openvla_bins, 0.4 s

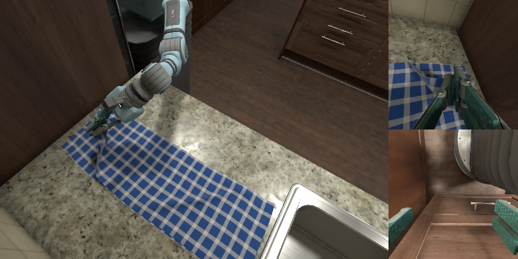R -574 -397 1264, -3 53 85, 82 49 -28, 120. L -275 -1 604, -78 54 31, -56 -83 3, 2. Camera 1527, 3 -53 -85

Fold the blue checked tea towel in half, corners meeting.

128 128 128 128 128 128 255 176 95 128 107 177 127 11
